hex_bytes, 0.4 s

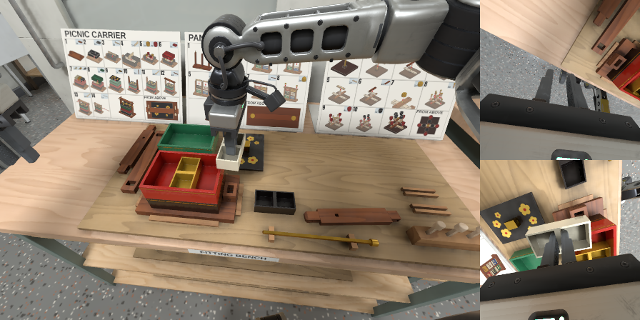R -18 301 330, 1 100 0, -18 0 -98, 7. L -395 254 255, 1 100 -1, 98 0 18, 24. Base. Head -10 46. Camera 447, 0 72 69, 100 0 0

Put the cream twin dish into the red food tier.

33C9E48047F1805755FFF800800800800800800C7A800800800800800
